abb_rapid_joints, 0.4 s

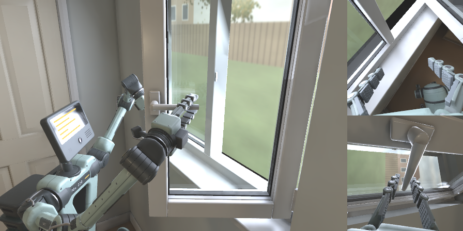R joints 113 29 -39 37 -44 74 -123, 644 -179 1489, 24 94 24, 7 -26 96, 31. L joints 167 49 -108 102 -63 97 -129, 438 216 1266, 61 0 -79, 0 -100 0, 116. Torso joints 285. Camera 762 -812 1686, -24 91 -33, 97 25 0
T_ROB_R: MoveAbsJ [112.7,29.2,-39.2,36.7,-44.4,73.9,-123.3], vmax, fine, tool0;
T_ROB_R: g_MoveTo 31.3;
T_ROB_L: MoveAbsJ [166.8,48.6,-107.8,101.9,-63.0,97.0,-128.9], vmax, fine, tool0;
T_ROB_L: g_MoveTo 116.0;
Set_torso [285.2];

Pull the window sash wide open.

T_ROB_R: MoveAbsJ [111.8,30.4,-38.8,38.3,-44.3,72.9,-123.0], vmax, fine, tool0;
T_ROB_R: g_MoveTo 47.8;
T_ROB_L: MoveAbsJ [166.8,48.5,-107.7,101.7,-63.0,97.1,-128.9], vmax, fine, tool0;
